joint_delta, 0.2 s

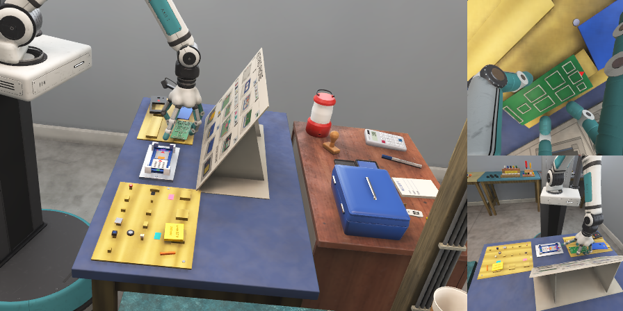R joints -26 37 112 0 32 13, 500 215 22, 0 0 -100, 97 23 0, 62, tips 0 -39 146, 113 -37 129, 23 32 146, -23 32 146, -111 -36 131. Torso joints 675. Base. Camera 1024 -1135 786, -21 84 -51, 94 31 12

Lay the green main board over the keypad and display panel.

R500500500500500500485t500509500i500500500m495494500r504495500l498500498 B500500500
